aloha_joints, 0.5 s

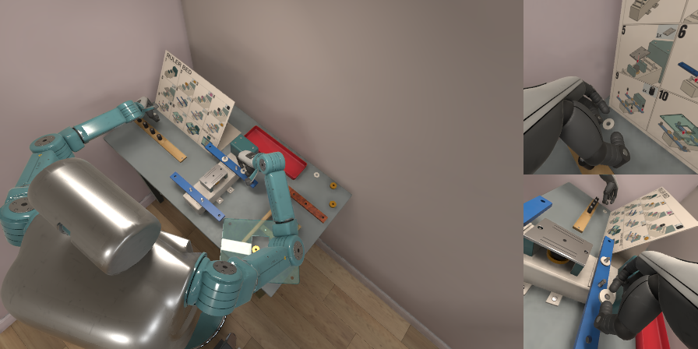R joints 42 31 -30 99 60 -80 -14, 506 -153 112, -8 6 -99, 63 78 -1, 9, tips 18 29 107, 18 62 108, 6 45 63. L joints 65 39 -70 68 32 -53 94, 672 316 57, 27 -29 -92, -71 -70 1, 22, tips 17 -21 107, 17 -72 108, 6 -44 74. Torso joints 318. Base. Camera 19 -303 1120, 44 7 -90, 30 -95 7
[1.128, 0.674, -1.218, 1.183, 0.559, -0.919, 1.647, 0.22, 0.017, -0.021, 0.107, 0.017, -0.072, 0.108, 0.006, -0.044, 0.074, 0.731, 0.533, -0.518, 1.721, 1.053, -1.389, -0.248, 0.10, 0.018, 0.029, 0.107, 0.018, 0.062, 0.108, 0.006, 0.045, 0.063, 0.318, 0.000, 0.000, 0.000]

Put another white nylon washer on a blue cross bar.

[1.117, 0.644, -1.244, 0.952, 0.612, -0.711, 1.583, 0.23, 0.017, -0.021, 0.107, 0.016, -0.072, 0.108, 0.006, -0.044, 0.074, 0.804, 0.423, -0.588, 1.575, 1.048, -1.367, -0.344, 0.08, 0.017, 0.029, 0.105, 0.019, 0.059, 0.106, 0.006, 0.045, 0.066, 0.318, 0.000, 0.000, 0.000]
